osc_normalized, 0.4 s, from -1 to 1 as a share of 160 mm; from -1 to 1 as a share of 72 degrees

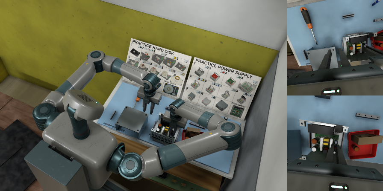R 500 -252 65, 0 0 -100, 12 -99 0, 11. L 514 -76 142, 0 0 -100, 12 -99 0, 32. Base. Camera -365 -507 1496, 55 29 -78, 51 -86 4

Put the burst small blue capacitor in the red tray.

[-0.003, -0.001, 0.002, 0.000, 0.000, 0.000, 0.88, 0.000, 0.000, 0.000, 0.000, 0.000, 0.000, 0.51, 0.000, 0.000, 0.000]
